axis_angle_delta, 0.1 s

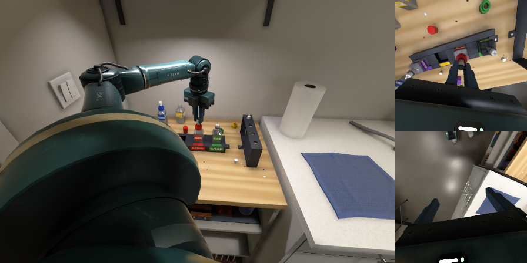R 401 -111 1240, 0 0 -100, 0 100 0, 110. L 370 583 1028, -1 0 -100, 44 -90 -1, 14. Base. Head 60 38. Camera 72 75 1418, 40 68 -61, 87 -50 0

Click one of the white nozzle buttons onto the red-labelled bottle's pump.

right position: 0.0 0.0 0.0
left position: 0.1 0.0 -0.6; rotation: -0.74 -0.67 0.06 0.1; gripper: 0.0
base: 0.0 0.0 0.0
